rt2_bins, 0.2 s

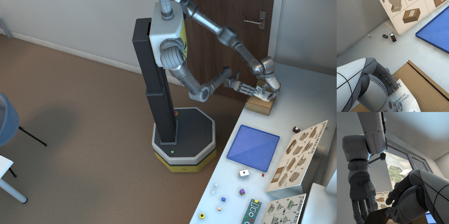R 543 -108 885, 87 -47 -13, -23 -63 74, 3, tips 17 39 134, 25 59 135, 7 58 134, -11 51 128. L 621 -136 873, -32 7 -94, -77 56 30, 28, tips 15 -27 134, 25 -72 135, 6 -71 135, -12 -73 131. Base. Camera 345 -1519 2587, -17 59 -79, 99 7 -15

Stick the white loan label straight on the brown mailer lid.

0 113 130 131 128 128 135 219 127 122 129 128 130 128 128 130 128 128 134 129 128 128 128 128 128 128 174 128 127 128 128 128 128 128 127 128 128 128 128 128 128 128
